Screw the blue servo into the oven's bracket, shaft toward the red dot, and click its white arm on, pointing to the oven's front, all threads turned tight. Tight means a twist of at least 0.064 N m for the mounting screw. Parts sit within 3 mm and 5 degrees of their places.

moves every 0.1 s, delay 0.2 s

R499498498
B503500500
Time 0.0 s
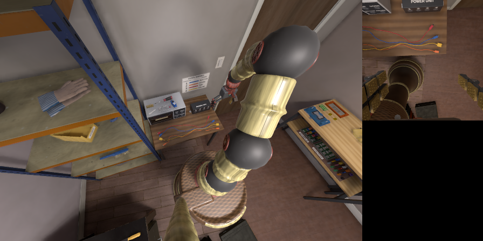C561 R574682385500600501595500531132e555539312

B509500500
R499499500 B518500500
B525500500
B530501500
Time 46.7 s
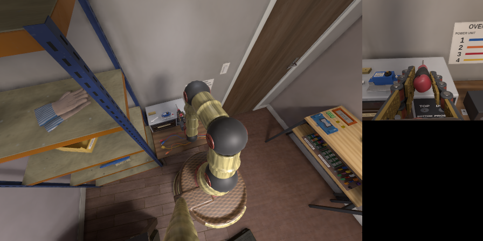C561 R497720391470542586591486538030e518582330

R487464502490469459500
R486467504489466460500
R488472505490467466500
R489479506492472475500
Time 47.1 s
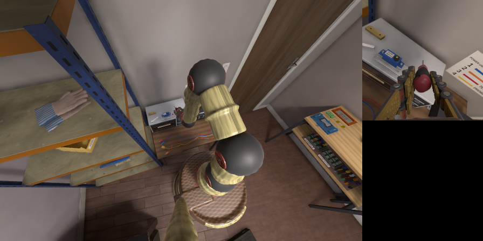C561 R491704392475573564538447576030e521554316

R490485506493476481500
R491487506493476482500
R487486507491469480500
R483485509488461477500
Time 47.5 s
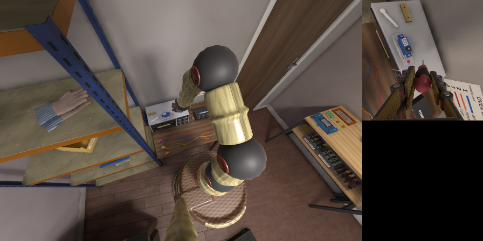C561 R487698393480585548495450587030e521547312

R479488511485456478500
R479491512484455480500
R481495511485459485500
R485498509486465490500
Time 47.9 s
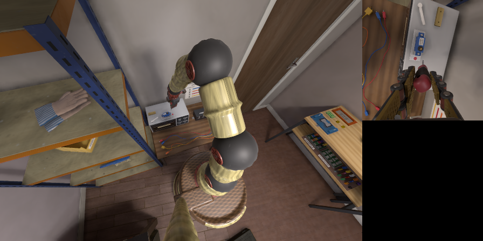C561 R479693397490597521435477572030e515549320

R490500506489475494500
R494499503493483497500
R498498501497491499500
hold
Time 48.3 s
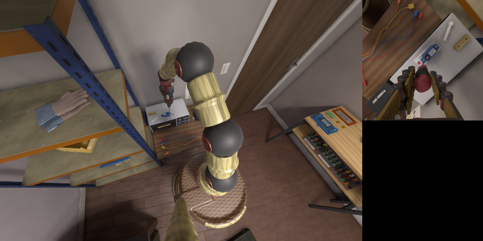C561 R473693400500600500407500538030e510556327

hold
hold
R502504501
R502508503501500500500
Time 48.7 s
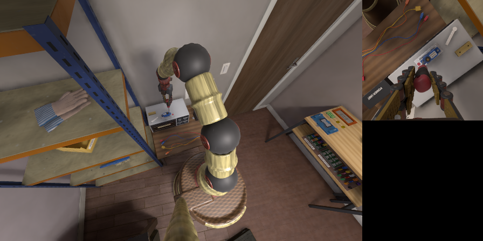C561 R472693401500600499406501533030e509557328

R503508503
R502504502
R502501500
hold
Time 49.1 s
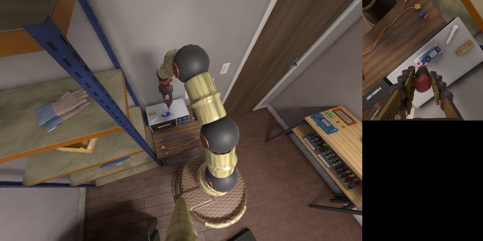C561 R473696402500600499406501533030e509559330

hold
hold
hold
hold
